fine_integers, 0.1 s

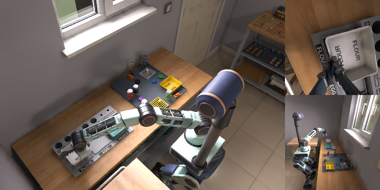R 451 556 88, 18 -1 -98, 98 -5 18, 2. Base. Camera -187 792 1364, 42 -50 -76, -74 -67 4
45070,55559,8845,21775,20693,1868,178,0,0,0

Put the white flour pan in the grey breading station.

44556,55748,7479,21636,20751,1964,1,-5,4,0
